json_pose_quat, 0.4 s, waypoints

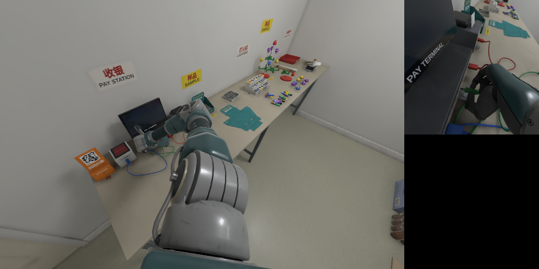R 389 -602 854, 30 -28 -91, -70 -72 -1, 1, tips 17 34 106, 19 56 108, 6 45 64, -10 43 56, -22 42 51. Base. Head -83 48. Camera 61 -85 1545, 8 -67 -74, -99 -12 0
{"arm": {"position": [0.389, -0.602, 0.854], "rotation": [0.076, 0.906, -0.368, 0.194], "gripper": 0.001, "thumb": [0.017, 0.034, 0.106], "index": [0.019, 0.056, 0.108], "middle": [0.006, 0.045, 0.064], "ring": [-0.010, 0.043, 0.056], "little": [-0.022, 0.042, 0.051]}, "base": [0.000, 0.000, 0.000], "head": [-1.452, 0.829]}

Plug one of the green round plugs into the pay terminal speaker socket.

{"arm": {"position": [0.391, -0.604, 0.851], "gripper": 0.000, "thumb": [0.018, 0.039, 0.104], "index": [0.020, 0.049, 0.105], "middle": [0.006, 0.044, 0.064], "ring": [-0.011, 0.042, 0.056], "little": [-0.021, 0.041, 0.052]}}
